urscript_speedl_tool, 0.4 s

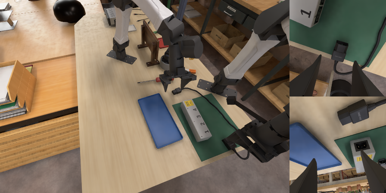R 130 482 380, 10 84 -53, 98 0 18, 75. L 327 473 158, -6 100 -6, 90 8 44, 54. Camera 553, -1 82 57, 100 1 0

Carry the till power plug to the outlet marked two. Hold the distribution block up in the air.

speedl(in_tool([-0.022, 0.091, 0.048, -0.03, 0.04, -0.13]), a=5) # right
rq_move(0) # right
speedl(in_tool([-0.003, 0.008, 0.030, -0.11, -0.06, 0.16]), a=5) # left
rq_move(71) # left
